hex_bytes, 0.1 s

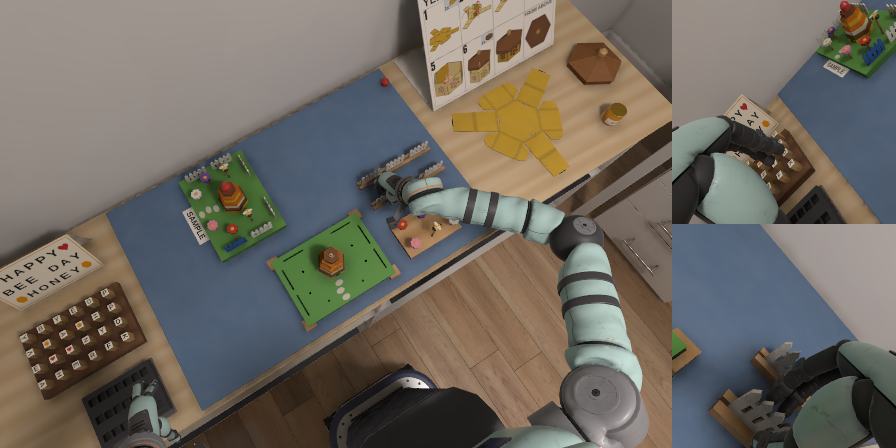R 121 1051 432, 0 100 0, -52 0 85, 20, tips 13 23 105, 20 56 105, 5 56 105. L -293 847 -46, 0 100 0, 53 0 -85, 81, tips 13 10 103, 18 -89 104, 3 -89 105. Base. Camera 1098, 0 95 32, 100 0 0

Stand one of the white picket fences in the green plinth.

800800832800800800F008018248008007D68008007CF800800800800800800800000800800800800800800800800800800800800
